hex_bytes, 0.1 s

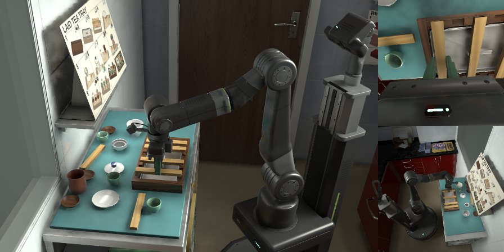R -81 849 1109, 0 100 0, 9 0 100, 21. Base. Camera 927, 1 52 85, 100 -2 0

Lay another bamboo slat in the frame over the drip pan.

7FB7FD81A800800800FFF800800800
